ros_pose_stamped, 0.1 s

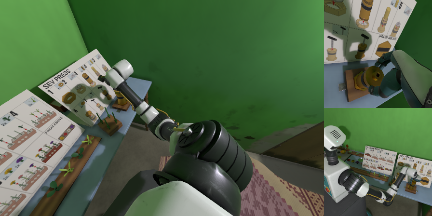R 585 -392 125, 0 1 -100, 94 -34 0, 52, tips 14 12 124, 24 79 125, 6 79 125, -10 40 59, -21 40 54. Base. Head -56 47. Camera 76 -54 624, 33 -57 -75, -83 -56 7
pose: {position: {x: 0.5846, y: -0.3922, z: 0.1250}, orientation: {x: -0.819, y: -0.573, z: -0.004, w: 0.003}}
gripper: {position: 0.0520}
thumb: {thumb_x: 0.0142, thumb_y: 0.0116, thumb_z: 0.1245}
index: {index_x: 0.0242, index_y: 0.0786, index_z: 0.1254}
middle: {middle_x: 0.0064, middle_y: 0.0786, middle_z: 0.1253}
ring: {ring_x: -0.0098, ring_y: 0.0400, ring_z: 0.0589}
little: {little_x: -0.0212, little_y: 0.0397, little_z: 0.0537}
base: {forward: 0.0000, left: 0.0000, turn_left: 0.000}
head: {pan: -0.979, tilt: 0.821}

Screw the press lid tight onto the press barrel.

pose: {position: {x: 0.5846, y: -0.3922, z: 0.1240}, orientation: {x: -0.942, y: -0.336, z: 0.003, w: 0.002}}
gripper: {position: 0.0370}
thumb: {thumb_x: 0.0164, thumb_y: 0.0316, thumb_z: 0.1224}
index: {index_x: 0.0230, index_y: 0.0685, index_z: 0.1242}
middle: {middle_x: 0.0055, middle_y: 0.0686, middle_z: 0.1233}
ring: {ring_x: -0.0098, ring_y: 0.0406, ring_z: 0.0576}
little: {little_x: -0.0211, little_y: 0.0406, little_z: 0.0525}
